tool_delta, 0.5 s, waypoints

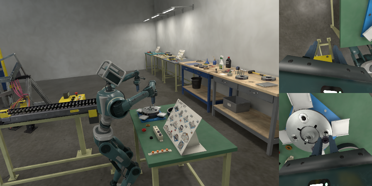R 95 685 1867, -1 100 0, 52 0 86, 21. L -65 618 2155, 0 100 0, -19 0 -98, 50. Base. Camera 819, -2 29 96, 100 8 0

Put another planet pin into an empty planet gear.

R499501513500500500479 L500500500 B500500500
